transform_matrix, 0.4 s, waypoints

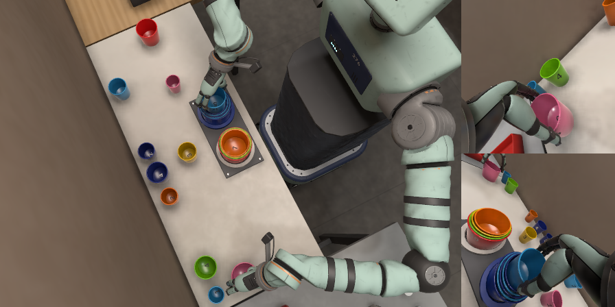R 438 -95 137, -1 1 -100, 94 34 0, 63, tips 13 -1 104, 18 75 105, 3 74 105. L 575 373 66, 0 0 -100, -100 -5 0, 76, tips 12 5 105, 18 -85 105, 3 -84 106. Base. Camera 546 258 1050, -9 -20 -98, -90 44 -1
right matrix: -0.340 0.940 -0.005 0.438 0.940 0.340 0.014 -0.095 0.015 0.000 -1.000 0.137; gripper: 0.063; thumb: 0.013 -0.001 0.104; index: 0.018 0.075 0.105; middle: 0.003 0.074 0.105
left matrix: 0.055 -0.999 0.000 0.575 -0.998 -0.055 0.004 0.373 -0.004 0.000 -1.000 0.066; gripper: 0.076; thumb: 0.012 0.005 0.105; index: 0.018 -0.085 0.105; middle: 0.003 -0.084 0.106
base: 0.000 0.000 0.000

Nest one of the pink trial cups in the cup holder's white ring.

right matrix: -0.341 0.940 -0.002 0.436 0.940 0.341 0.017 -0.096 0.016 0.004 -1.000 0.107; gripper: 0.061; thumb: 0.012 0.001 0.105; index: 0.018 0.074 0.105
left matrix: 0.055 -0.998 0.000 0.575 -0.998 -0.055 0.005 0.373 -0.005 0.000 -1.000 0.065; gripper: 0.062; thumb: 0.013 -0.003 0.105; index: 0.018 -0.077 0.105; middle: 0.003 -0.076 0.105
